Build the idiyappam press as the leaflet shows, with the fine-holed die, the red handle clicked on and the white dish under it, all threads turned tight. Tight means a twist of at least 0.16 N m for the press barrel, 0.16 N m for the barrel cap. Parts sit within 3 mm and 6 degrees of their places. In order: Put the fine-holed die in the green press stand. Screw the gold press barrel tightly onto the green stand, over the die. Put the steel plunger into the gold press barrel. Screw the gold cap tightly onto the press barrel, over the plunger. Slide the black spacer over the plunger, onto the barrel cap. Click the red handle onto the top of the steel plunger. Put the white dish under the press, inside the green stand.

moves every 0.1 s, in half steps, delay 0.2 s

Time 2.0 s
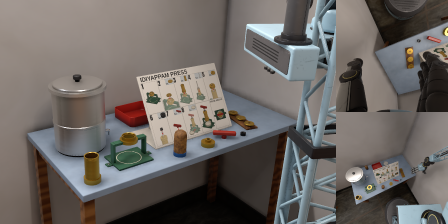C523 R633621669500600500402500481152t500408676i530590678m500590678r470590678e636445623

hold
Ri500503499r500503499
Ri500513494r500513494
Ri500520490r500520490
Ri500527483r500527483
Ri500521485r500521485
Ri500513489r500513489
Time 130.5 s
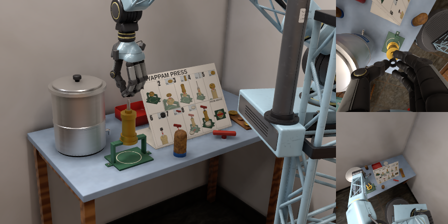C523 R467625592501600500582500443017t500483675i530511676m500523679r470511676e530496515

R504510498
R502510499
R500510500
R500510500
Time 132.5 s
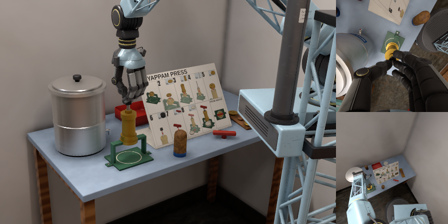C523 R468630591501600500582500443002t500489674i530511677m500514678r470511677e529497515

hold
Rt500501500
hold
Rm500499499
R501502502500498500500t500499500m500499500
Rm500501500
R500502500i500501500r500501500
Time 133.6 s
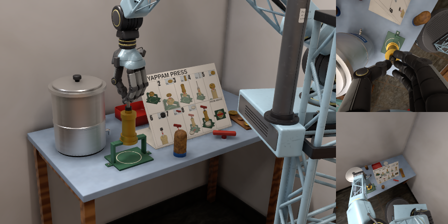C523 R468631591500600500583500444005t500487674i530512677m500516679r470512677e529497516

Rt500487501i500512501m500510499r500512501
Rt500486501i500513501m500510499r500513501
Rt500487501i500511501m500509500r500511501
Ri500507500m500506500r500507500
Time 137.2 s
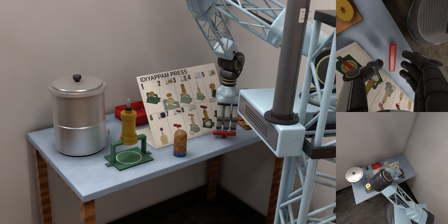C523 R566679643500600499496499400047t500464676i530534678m500534678r470534678e521524580

hold
R499500498
hold
hold
R500500500
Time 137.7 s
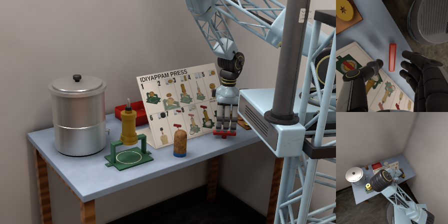C523 R566679642500600500496500400047t500464676i530534678m500534678r470534678e521524579

hold
Rt500501500i500499500m500499500r500499500
R502510499t500504500i500495500m500495500r500496500
R504522498502500499500t500505500r500495500
R504530500t500505500i500495500m500495500r500495500e491526510
R502528499t500505500i500495500m500495500r500495500
R500522500t500505500i500495500m500495500r500495500
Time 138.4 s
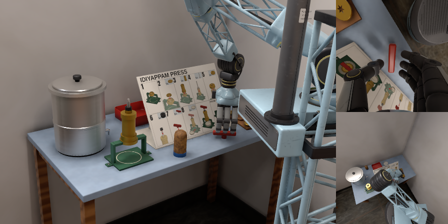C523 R566681642500600500496500400040t500467676i530531678m500531678r470531678e520525580

R502516499t500505500i500495500m500495500r500495500
R502508499t500505500i500495500m500495500r500495500
R500502500t500505500i500495500m500495500r500495500
Rt500505500i500495500m500495500r500495500
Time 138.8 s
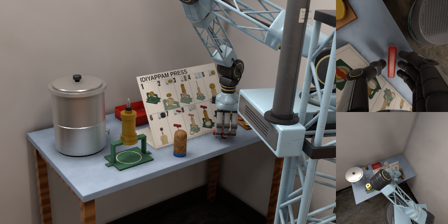C523 R566686642500600500496500400029t500473676i530525678m500525678r470525678e519529582

Rt500505500i500495500m500495500r500495500
R501500502t500499500i500495500m500495500r500495500
Rt500504498i500498499m500498499r500499499
Rt500516494i500493497m500493497r500494497
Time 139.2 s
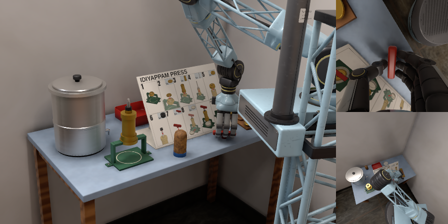C523 R566687642500600500496500400020t500477676i530520678m500520678r470520678e519530582

Rt500528488i500488495m500489495r500489495
Rt500530485i500485494m500485494r500485494
Rt500529486
R500498500i500484494m500484494r500484494
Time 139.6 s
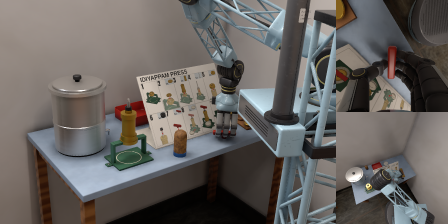C523 R566687642500600500496500400017t500478675i530518678m500518678r470519678e519530583

R499484498
R499464498500498500500e505472481
R489444494500484500500e508456466
R477432486500468500500e507444449
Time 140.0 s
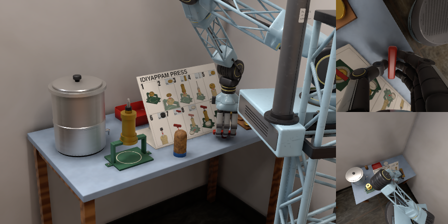C523 R566686642500600500496500400016t500480675i530518678m500519678r470519678e519529582

R460430478500452500500e506440437
R446436470499436498500
R439446469499428498500
R436452466500426500500
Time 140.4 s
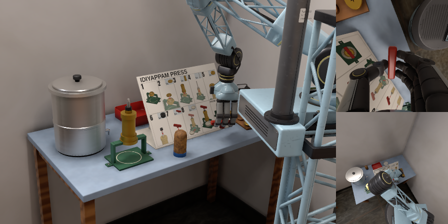C523 R563674640500600501512501401016t500480675i530518678m500519678r470519678e521517572

R436456466500426500500e517454441
R433460465499426498500e515460442
R431462464497426499500e517462447
R431462466498426501500e521462452
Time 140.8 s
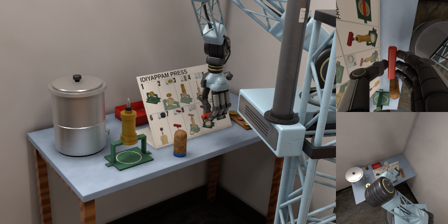C523 R548661633500600501566501425016t500480675i530518678m500519678r470519678e525505558

R433462465500426500500
R433462465500426500500
R433462465500426500500
R434462467498426501500e526468470
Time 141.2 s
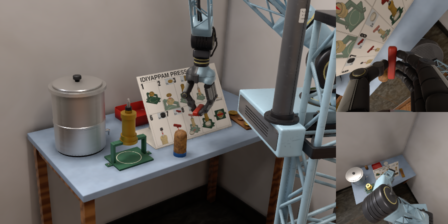C523 R533653625500600500596500472016t500480675i530518678m500519678r470519678e529497547

R433462465498426501500e525472472
R431462466500426500500e526472474
R433462465500426500500e526472480
R433462465498426501500e525476483
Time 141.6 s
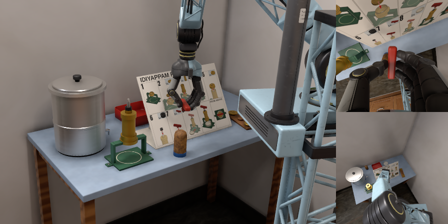C523 R519645617500600500596500527016t500480675i530518678m500519678r470519678e535490540

R434462467498426501500e523480488
R431462466498426501500e522480491
R433462465500426500500e521482493
R433464465500426500500e517484495
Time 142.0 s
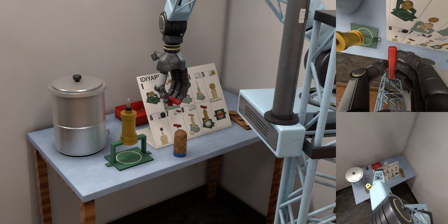C523 R504637609500600500567500574016t500480675i530518678m500519678r470519678e540485536

R431462466499426503500e516488498
R431462466498426501500e513490501
R433466465500426500500e508494503
R434470467500428500500i500483493m500483493e504496505
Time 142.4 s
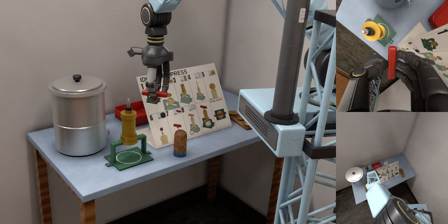C523 R492630603500600500524500597016t500480675i530518678m500519678r470519678e544482534

R439480469498434501500e499502507
R445490473498442501500
R458500478500454500500
R470504484501468502500
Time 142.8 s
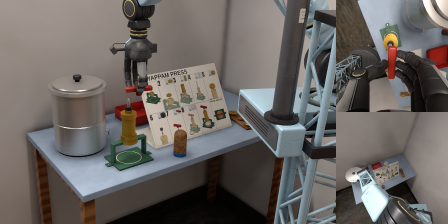C523 R476622594500600500464500593015t500480675i530518678m500519678r470519678e545481535

R483504490499482503500
hold
hold
hold
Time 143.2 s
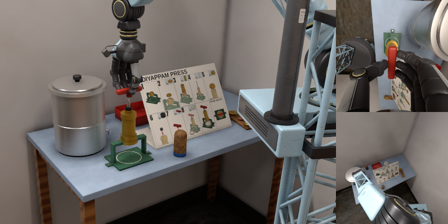C523 R469623591500600500441500581015t500480675i530518678m500519678r470519678e543483536

R500500500
R497502499
R496506500
R497508499
R500510500
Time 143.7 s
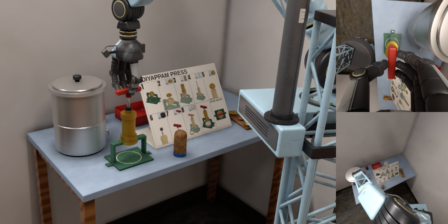C523 R468623590500600500441500581015t500480675i530518678m500519678r470519678e543483537

R502510499
R500510500
R500510500
R500508500
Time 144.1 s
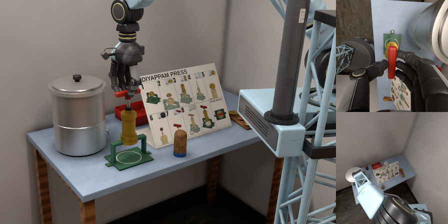C523 R468625590500600500441500581015t500480675i530518678m500519678r470519678e542484537

R502506499
R502504499
R500504500
R500504500
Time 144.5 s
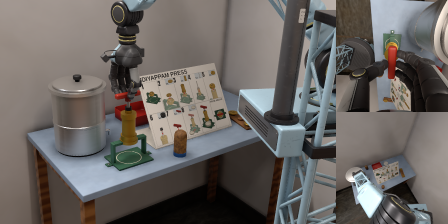C523 R468627590500600500441500581015t500480675i530518678m500519678r470519678e541484537

R500504500
hold
hold
R500504500
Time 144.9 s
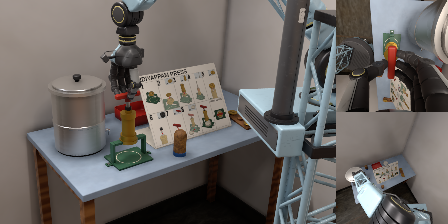C523 R468627590500600500441500581015t500480675i530518678m500518678r470519677e541485537

R500506500
R500508500
R500510500
R500512500
R500514500
R502518499499500498500
R501520497
R499520498i500484494m500485494
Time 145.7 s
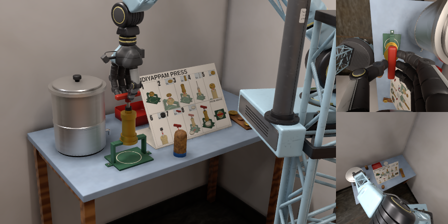C523 R468628590499600500441499581015t500480675i530518678m500518677r470519677e540485537

R500500500
R500500500
hold
hold
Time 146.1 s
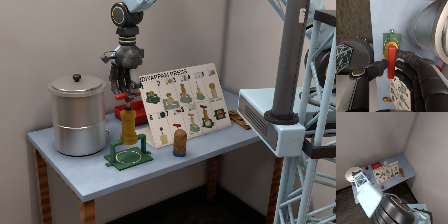C523 R468628590500600500441500581015t500479675i530518678m500518677r470519677e540485537

hold
R500502500
R500500500500500500500
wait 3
Rt500518493i500490497m500490497r500490497
Rt500503499i500498500m500498500r500498500
Rt500499500i500501500m500501500r500501500
hold
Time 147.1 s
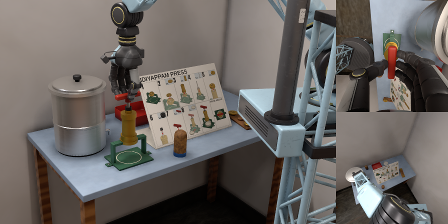C523 R468628590500600501441500581016t500479675i530518678m500519678r470519678e540485537

R500502500t500500499i500501499m500501499
Ri500501500m500501500r500501500
Rt500497500i500504500m500504500r500504500
Rt500492500i500509500m500508500r500509500
Rt500488500i500511500m500510500r500510500
Rt500491500i500508500
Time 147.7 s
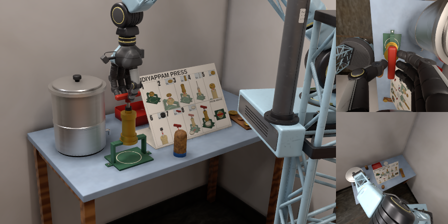C523 R468628590500600500441500581022t500476675i530521678m500521677r470521678e540485537

R502500499t500496500
R502496499
R500476500
R500454500
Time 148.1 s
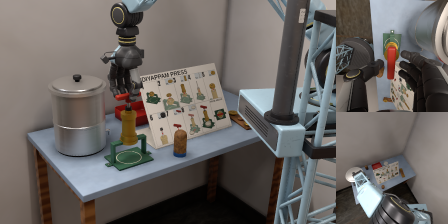C523 R468628590500600500441500581041t500466675i530531678m500530678r470531678e540485537

R502450499
R502462499
R500478500
hold
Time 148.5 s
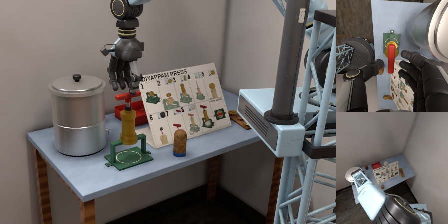C523 R468620590500600500441500581042t500466675i530531678m500531678r470531678e544482537

hold
hold
Rt500497502i500505502m500503502r500505502
Rt500484506i500521503m500517505r500523504
Rt500462506i500553501m500537505r500557500
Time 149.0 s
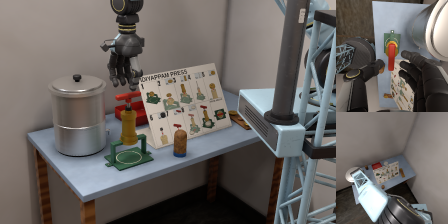C523 R468618590500600500441500581042t500466675i530532678m500531678r470531678e545481536

Rt500450500i500580482m500549499r500571488
Rt500460496i500560482m500541495r500558481
Rr500538479
Rt500485495i500515489r500521485
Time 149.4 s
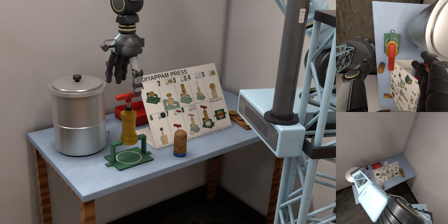C523 R468618590500600500441500581125t500426681i530599674m500575682r470596676e545481536

Rt500492497i500511491
Rt500496498
R502500514499492498500t500502500m500497500
R505498539499480498500t500506500m500493500
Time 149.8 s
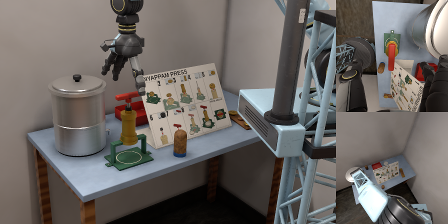C523 R468618590500600500441500581152t500408676i530622659m500590678r470624658e545481536

R508498566501468497500t500509500m500491500
R513498583503458497500t500510499m500490499
R514498596505452496500t500509499m500490499e493514551
R514496607506448498500t500508500m500490500e496514554
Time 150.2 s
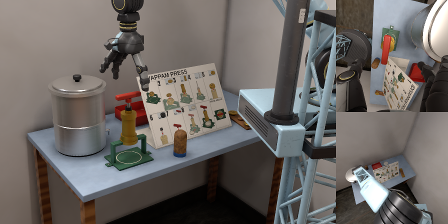C523 R469618600502600501428501569142t500416677i530624657m500581679r470624657e545482541

R515496609506444498500t500507500m500495500e499512559
R516494610506444498500t500507500m500494500e505512563
R516494610506444500500t500507499m500495500e507512564
R516496610506444500500t500499500m500494501
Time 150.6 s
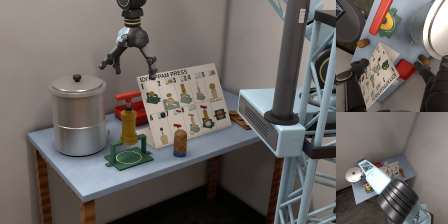C523 R472617623503600505406501535122t500425676i530624657m500570678r470624657e544485553

R520502609506444500500t500510502i500496503m500477501r500495504
R521512608504444500500t500499500i500500499m500499500r500501500
R522522606503442503500t500502499i500501499m500505499
R525534602503442503500t500502499m500509499
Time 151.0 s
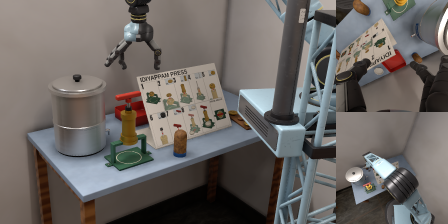C523 R475617647501600510400501494101t500431677i530622659m500555679r470622659e545488568

R531548595503444501500t500502499m500505499r500501499
R533560588503446501500m500502500e517540582
R535570583501448502500e519546581
R537576578500448500500
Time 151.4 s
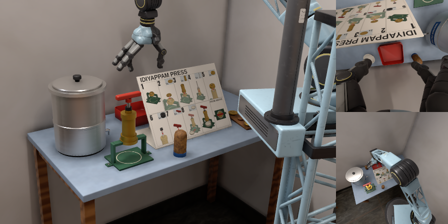C523 R479624666496599510409501458108t500432676i530625657m500564678r470624657e550494587

R536580576501450502500t500499500
R536580576501450502500
R537578578502450504500
R538576580503452507500
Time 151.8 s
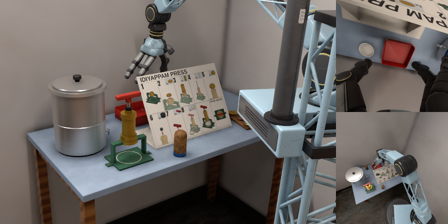C523 R486640683492599508432501426109t500433676i530624657m500566678r470624657e554505605

R541576576505454511500
R542578574506454515500
R540580570505454517500
R539582568506456519500
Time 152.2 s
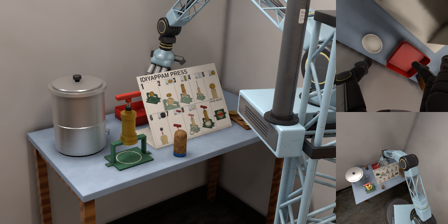C523 R495658702485599505467500405110t500432676i530624657m500566678r470624657e564519624

R534576560503462518500
R526566552502468516500e561588557
R519554540501474513500e541578541
R514542529499480509500
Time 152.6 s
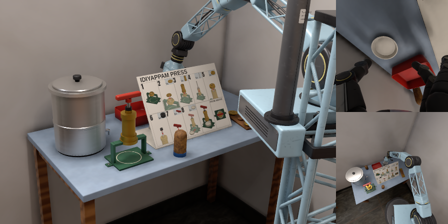C523 R502675716472596501498500400110t500432676i530624657m500565678r470624657e580538641

R510526518500488506500
R503510507
hold
hold
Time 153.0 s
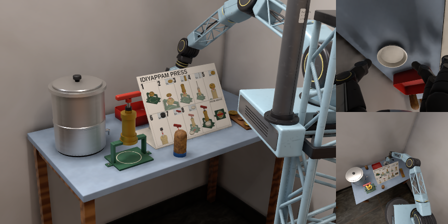C523 R505683722466594497511500401110t500432676i530624657m500565678r470624657e587552648

hold
R502516499t500504500m500497500
R501528497498500501500t500507500m500493500
R501532497t500510500m500490500
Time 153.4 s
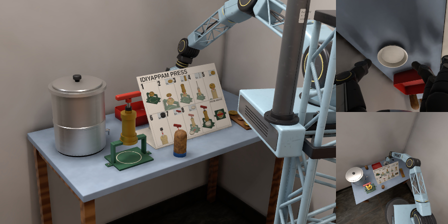C523 R505683722466594497510501401110t500432676i530624657m500565678r470624657e587552648

R500522500t500510500m500489500
Rm500495500
Rt500506500m500495500
Rt500495500m500497500
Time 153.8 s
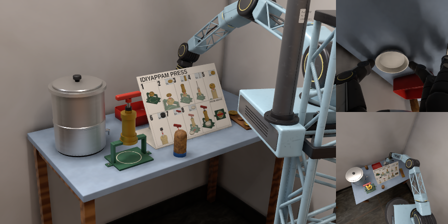C523 R505688721466594496510500401089t500442676i530624657m500555678r470624657e587557649

Rt500497501i500495504m500492500r500496504
Rt500498500i500493506r500493506
Rt500505500i500492506m500490499r500493506
Rt500507500i500492506r500492506
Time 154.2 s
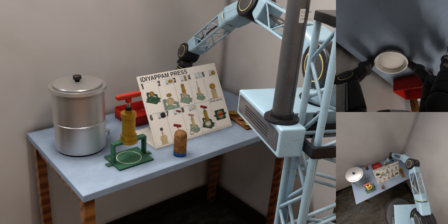C523 R505688721466594496510500401088t500440676i530622659m500551678r470623658e587557649

Ri500492506r500492506
Ri500492505r500492506
Ri500492505r500492505
R500498500i500492505r500493505
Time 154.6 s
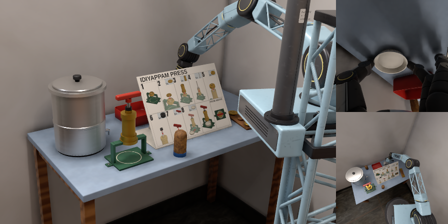C523 R505688721466594496510500401086t500440676i530612667m500550678r470613666e587557649

R499482498i500493504r500494503
R498460496500502500500i500494503r500495503
R497436493500510500500
R494420485500518500500i500498501r500497501
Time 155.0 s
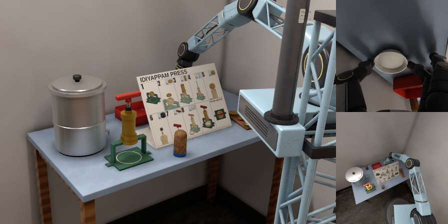C523 R505686721466594496510500401086t500441676i530603672m500550678r470604672e587556649

R489406474499528498500e502402469
R487398464499534498500e495390457
R484394457499540498500e481382443
R482396451499542498500
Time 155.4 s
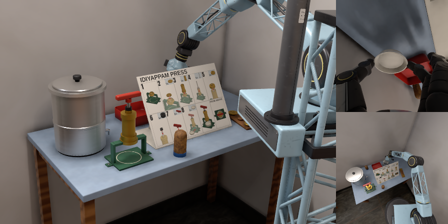C523 R504671718466594501497500400086t500441676i530600673m500550678r470600673e588539645

R482398447499542498500
R485402443499542498500
R487404438499540498500
R489408431499538498500
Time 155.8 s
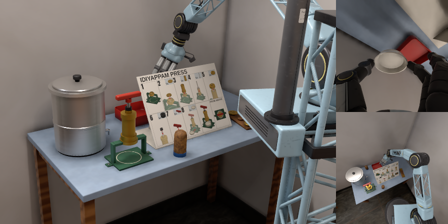C523 R500647707469594512463500407086t500441676i530600674m500550678r470600673e583514630

R492414423499536498500
R495420415500532500500
R500430407500522500500
R506442400501512502500e500432402
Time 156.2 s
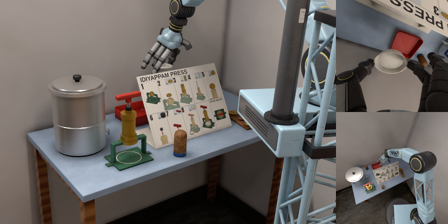C523 R498628691473594520439500421086t500441676i530600674m500550678r470600673e576494610

R514462394503504501500e511438413
R518478388503496503500e525446425
R520496388503490503500e531456439
R522510387502486504500e532466452
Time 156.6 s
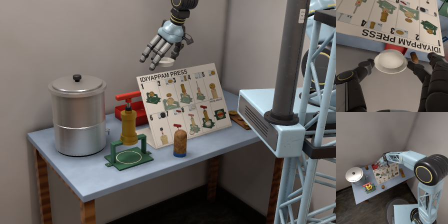C523 R500617669473593525432500426086t500441676i530600674m500550678r470600673e577479589

R518522388502484504500e528474464
R518534393501482502500
R515544396501484502500
R511552398501486502500
